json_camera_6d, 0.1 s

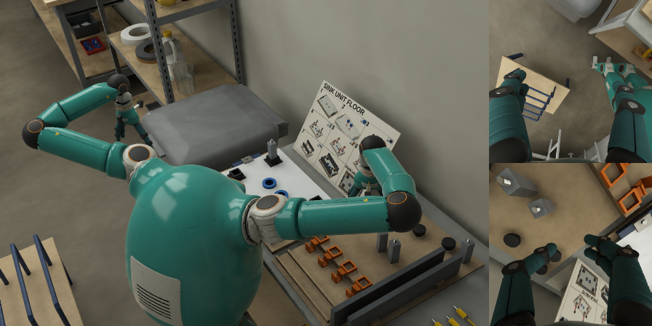R 380 135 1599, 9 76 65, -97 -7 21, 41, tips 0 -30 145, 12 28 147, -12 29 146. L -392 -77 1845, 9 76 64, 83 29 -47, 126, tips 0 75 145, 12 -74 147, -12 -74 147. Base. Camera 2158, -9 -76 -64
{"right": {"position": [0.380, 0.135, 1.599], "rotation": [-0.209, 0.648, -0.733, -0.974, -0.071, 0.214], "gripper": 0.041, "thumb": [0.000, -0.030, 0.145], "index": [0.012, 0.028, 0.147], "middle": [-0.012, 0.029, 0.146]}, "left": {"position": [-0.392, -0.077, 1.845], "rotation": [0.544, -0.577, 0.610, 0.834, 0.289, -0.470], "gripper": 0.126, "thumb": [0.000, 0.075, 0.145], "index": [0.012, -0.074, 0.147], "middle": [-0.012, -0.074, 0.147]}, "base": [0.000, 0.000, 0.000]}

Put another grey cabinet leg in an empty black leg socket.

{"right": {"position": [0.411, 0.168, 1.567], "rotation": [-0.302, 0.632, -0.714, -0.950, -0.133, 0.284], "gripper": 0.041, "thumb": [0.000, -0.029, 0.145], "index": [0.012, 0.028, 0.147], "middle": [-0.012, 0.028, 0.146]}, "left": {"position": [-0.392, -0.077, 1.846], "rotation": [0.544, -0.575, 0.611, 0.834, 0.290, -0.470], "gripper": 0.126, "thumb": [0.000, 0.075, 0.145], "index": [0.012, -0.074, 0.147], "middle": [-0.012, -0.074, 0.147]}, "base": [0.000, 0.000, 0.000]}
